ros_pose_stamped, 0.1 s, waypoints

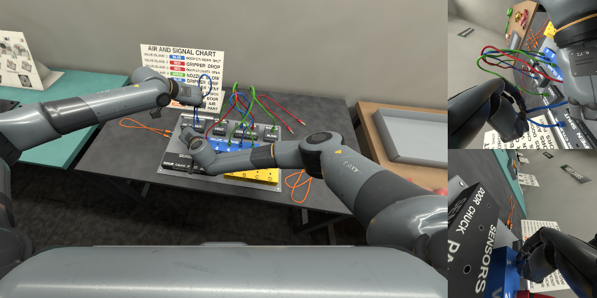R 580 132 79, 56 -17 -81, 57 79 22, 5, tips 13 37 122, 24 55 123, 6 62 126, -15 75 121. L 651 113 220, 55 0 -84, -1 100 -1, 0, tips 18 -37 109, 24 -52 110, 6 -45 64, -14 -42 56. Base. Head 0 57. Camera 119 0 716, 54 0 -84, 0 -100 0
right_pose: {position: {x: 0.5799, y: 0.1318, z: 0.0788}, orientation: {x: 0.321, y: 0.897, z: 0.016, w: 0.304}}
right_gripper: {position: 0.0045}
right_thumb: {thumb_x: 0.0130, thumb_y: 0.0372, thumb_z: 0.1221}
right_index: {index_x: 0.0242, index_y: 0.0548, index_z: 0.1229}
right_middle: {middle_x: 0.0056, middle_y: 0.0616, middle_z: 0.1259}
right_ring: {ring_x: -0.0151, ring_y: 0.0748, ring_z: 0.1215}
left_pose: {position: {x: 0.6507, y: 0.1132, z: 0.2201}, orientation: {x: -0.004, y: 0.958, z: -0.002, w: 0.287}}
left_gripper: {position: 0.0000}
left_thumb: {thumb_x: 0.0178, thumb_y: -0.0371, thumb_z: 0.1086}
left_index: {index_x: 0.0243, index_y: -0.0515, index_z: 0.1101}
left_middle: {middle_x: 0.0056, middle_y: -0.0448, middle_z: 0.0636}
left_ring: {ring_x: -0.0135, ring_y: -0.0425, ring_z: 0.0562}
base: {forward: 0.0000, left: 0.0000, turn_left: 0.000}
head: {pan: -0.001, tilt: 0.999}

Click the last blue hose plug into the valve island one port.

right_pose: {position: {x: 0.5799, y: 0.1318, z: 0.0808}, orientation: {x: 0.321, y: 0.898, z: 0.015, w: 0.302}}
right_gripper: {position: 0.0000}
right_thumb: {thumb_x: 0.0214, thumb_y: 0.0606, thumb_z: 0.1135}
right_index: {index_x: 0.0234, index_y: 0.0444, index_z: 0.1190}
right_middle: {middle_x: 0.0056, middle_y: 0.0460, middle_z: 0.1189}
right_ring: {ring_x: -0.0151, ring_y: 0.0750, ring_z: 0.1215}
left_pose: {position: {x: 0.6519, y: 0.1130, z: 0.2216}, orientation: {x: -0.004, y: 0.958, z: -0.002, w: 0.287}}
left_thumb: {thumb_x: 0.0185, thumb_y: -0.0442, thumb_z: 0.1051}
left_index: {index_x: 0.0243, index_y: -0.0436, index_z: 0.1048}
left_middle: {middle_x: 0.0056, middle_y: -0.0448, middle_z: 0.0635}
left_ring: {ring_x: -0.0133, ring_y: -0.0414, ring_z: 0.0571}
base: {forward: 0.0001, left: 0.0000, turn_left: 0.000}
